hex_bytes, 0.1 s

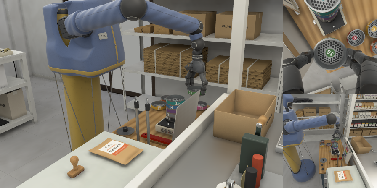R 303 596 1603, 1 100 -1, -45 1 89, 94, tips 0 -59 177, 15 58 178, -15 58 178. Base. Camera 1556, -1 36 93, 100 4 0

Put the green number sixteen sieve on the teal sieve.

9167E87668047FC75D7B0800800800800800800800800800800800800
